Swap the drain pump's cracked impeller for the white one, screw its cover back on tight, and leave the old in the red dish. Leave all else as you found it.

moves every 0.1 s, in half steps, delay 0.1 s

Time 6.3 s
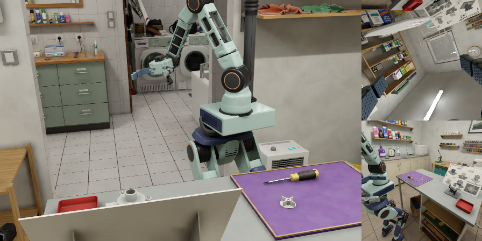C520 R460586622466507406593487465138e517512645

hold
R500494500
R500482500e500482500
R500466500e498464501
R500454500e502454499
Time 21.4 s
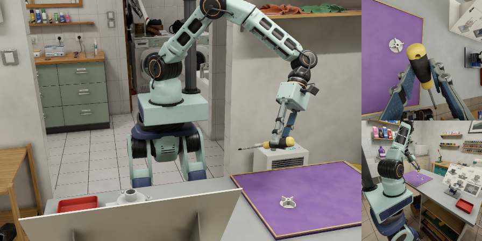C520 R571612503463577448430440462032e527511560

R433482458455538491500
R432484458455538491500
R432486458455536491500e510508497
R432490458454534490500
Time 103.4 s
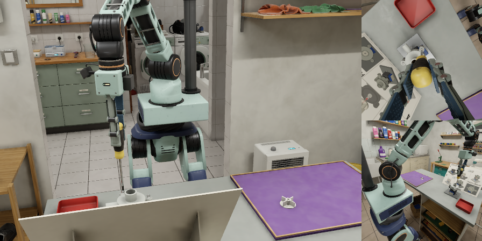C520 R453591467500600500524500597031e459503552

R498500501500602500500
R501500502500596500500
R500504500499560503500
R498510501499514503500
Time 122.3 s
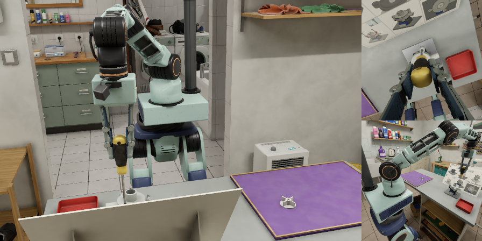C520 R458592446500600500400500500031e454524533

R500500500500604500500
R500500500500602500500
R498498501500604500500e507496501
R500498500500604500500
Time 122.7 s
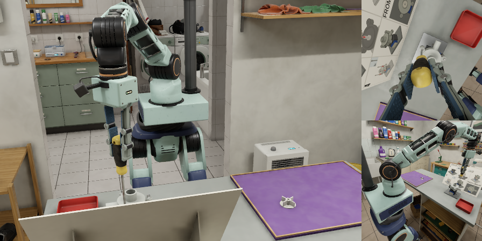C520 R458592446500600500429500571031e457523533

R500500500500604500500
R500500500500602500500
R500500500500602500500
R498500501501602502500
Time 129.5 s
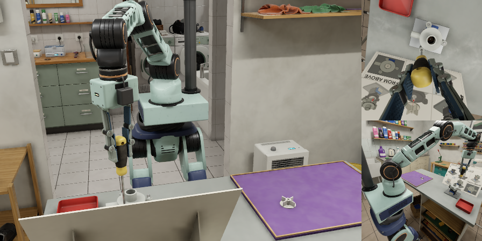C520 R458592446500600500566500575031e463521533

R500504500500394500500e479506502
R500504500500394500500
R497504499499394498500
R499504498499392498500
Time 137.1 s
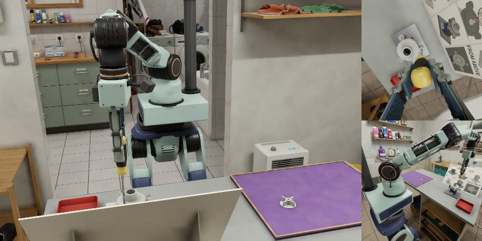C520 R458592446499600500512500401031e449528533

R501502497500402500500
R501502497500440500500
hold
R500502500499498498500
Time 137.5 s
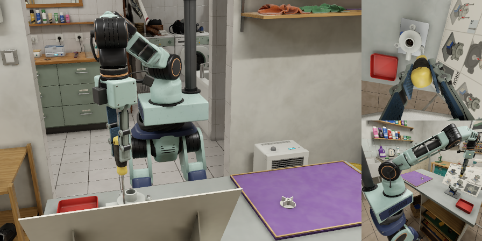C520 R458592446499600500563501423031e448530533

hold
hold
R502496499500510500500
R502490499500526500500e499502498
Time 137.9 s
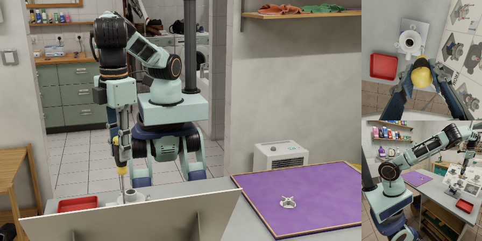C520 R458592446499600500563500422031e447530533

R500490500499556498500
R498496501499586498500
R500498500500600500500
R502500499500604500500
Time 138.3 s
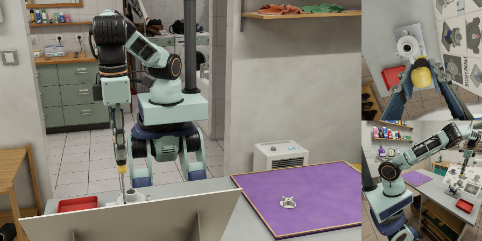C520 R458591446500600500518500402031e448529533

R500500500500604500500
R498498501500604500500
R500498500500602500500e508498498
R502500499500602500500
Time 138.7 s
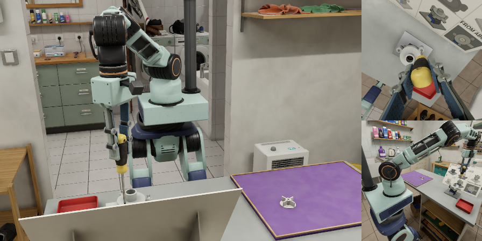C520 R458591446500600500443500418031e451526533

R500500500500604500500
R500498500500602500500
R500500500500602500500
R500500500500604500500
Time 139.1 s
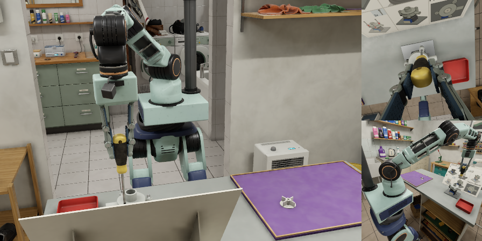C520 R458591446500600500402500481031e453525533

R500498500500604500500e505496502
R500498500500604500500
R500502500500602500500
R500500500500602500500
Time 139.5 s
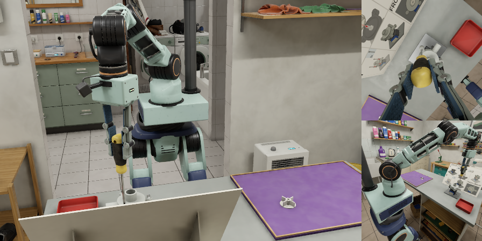C520 R458591446500600500417500556031e455524533

R500500500500604500500
R500498500498604501500
R500498500498602501500
R501498502500602500500e507496501
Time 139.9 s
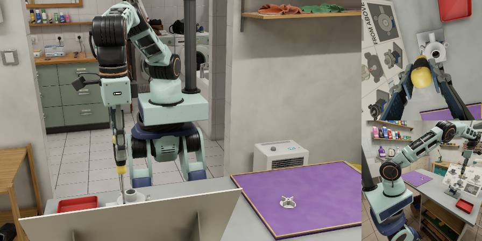C520 R458591446500600500481500598031e458522533

R498500501500602500500
R497502499500602500500
R500500500500604500500
R500500500500596500500
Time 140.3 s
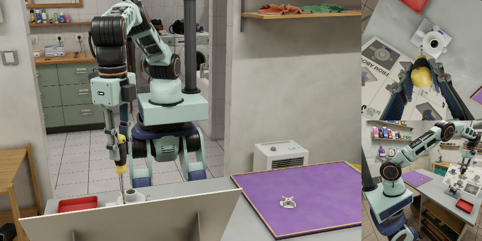C520 R458591446500600500555500583031e460521534

R500504500500560500500
R500510500500514500500
R500508500500460500500
R500504500500416500500
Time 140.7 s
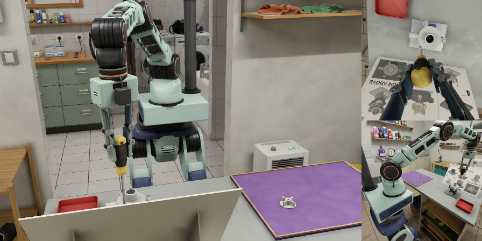C520 R458592446500600500578500563031e463521533

R500504500500398500500e480506501
R500504500500394500500
R499504498500394500500
R499504498500394500500
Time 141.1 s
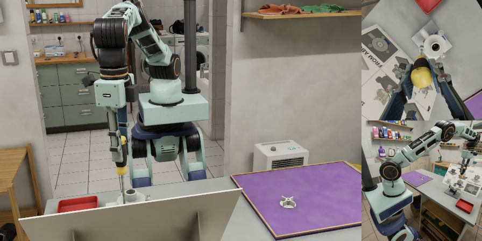C520 R458592446500600500513500599031e460522534

R499504498499396498500
R497502499499396498500
R499502498499394498500e480508501
R499502498500394500500
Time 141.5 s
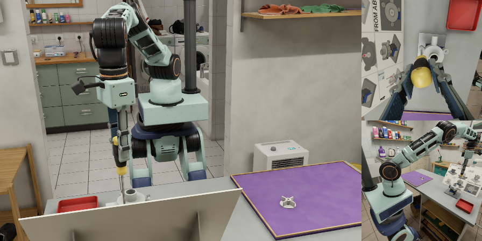C520 R458592446500600500439500579031e457523533

R499502498499394498500
R500502500499394498500
R502502499499394498500e481506503
R502502499500396500500
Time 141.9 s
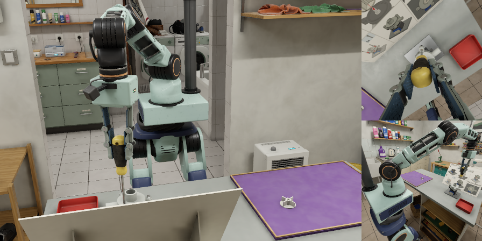C520 R458592446500600501401500511031e454524533

R499502498499396498500
R499502498499394498500
R500502500499394498500
R502502499499394498500e482512500
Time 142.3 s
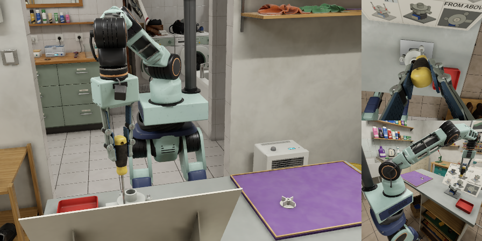C520 R458592446499600500423500436031e452526533

R501502497499394498500
R499502498499396498500
R500502500499396498500
R502502499499394498500
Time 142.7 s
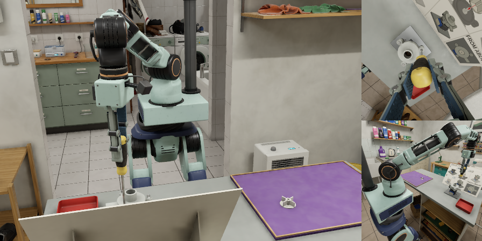C520 R458592446499600500491500400031e449528533

R501502497499396498500e485514497
R501502497501402497500
R500502500499438498500
hold
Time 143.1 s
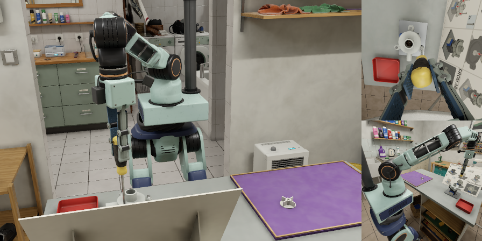C520 R458592446499600500560501420031e447531532

hold
R501502497
hold
hold
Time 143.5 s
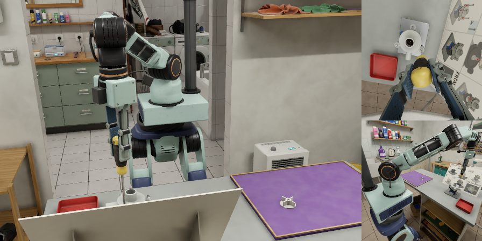C520 R458592446499600500563500423031e446530533

R502496499499510498500
R502490499499526498500
R502490499500556500500
R500496500500586500500
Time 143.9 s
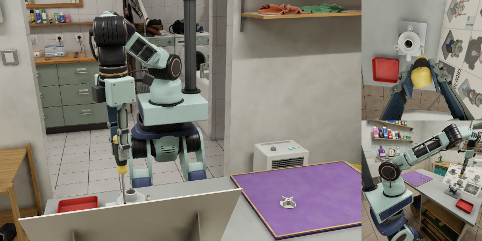C520 R458591446500600500552500414031e447530533

R500500500500602500500
R500498500500602500500e504494500
R500498500500602500500
R498500501500604500500
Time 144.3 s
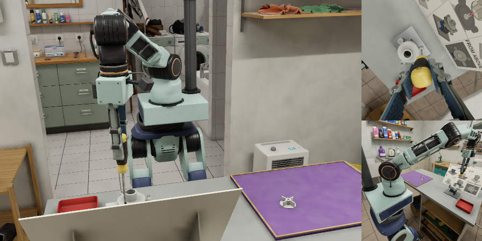C520 R458591446500600500480500402031e449528533

R501500502500604500500
R501500502500604500500
R500500500500602500500
R500498500500602500500e508498498
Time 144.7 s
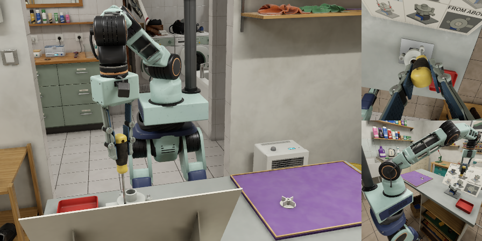C520 R458591446500600500416500446031e451526533

R500498500500602500500
R500500500500604500500
R500500500500602500500
R500500500500602500500
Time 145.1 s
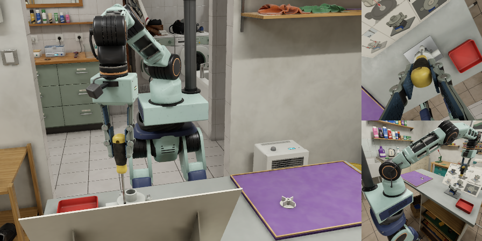C520 R458591446500600500402500520031e454525533

R499498498500604500500
R499498498500602500500e507496501
R500500500500602500500
R500502500500602500500
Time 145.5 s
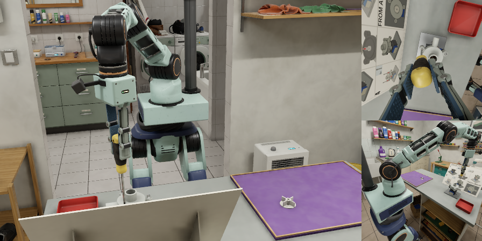C520 R458591446500600500445500584031e456523533

R503500501498602501500
R500498500498604501500
R498498501500604500500
R500500500500602500500e508500498
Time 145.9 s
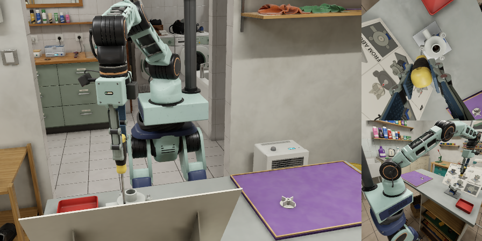C520 R458591446500600500520500598031e459521534

R500500500500602500500
R498500501500596500500
R500504500500560500500
R500510500500512500500
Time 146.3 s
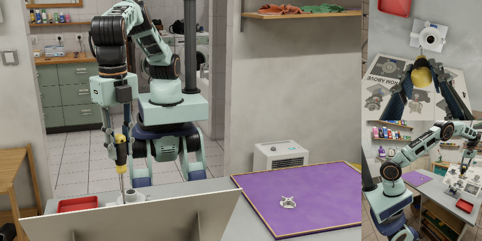C520 R458591446500600500580500561031e462521534

R500508500500458500500
R500504500500416500500
R502502499500398500500
R500502500500396500500
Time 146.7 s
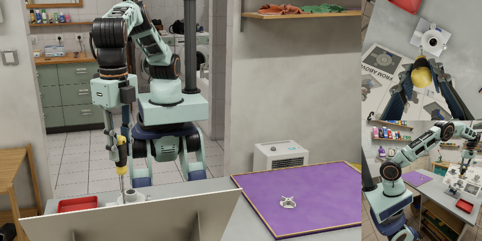C520 R458592446500600500551500586031e461521534

R500502500500394500500e479508499
R499502498500394500500
R497502499499396498500
R499502498499396498500
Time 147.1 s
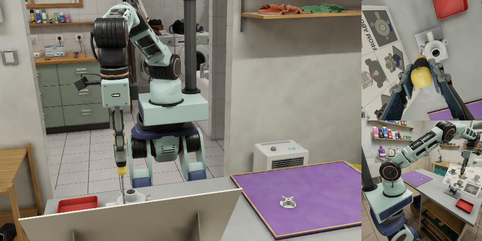C520 R458592446500600500473499596031e458523533

R499502498500396500500
R501502497500394500500
R500502500499396498500e480506501
R500502500499396498500
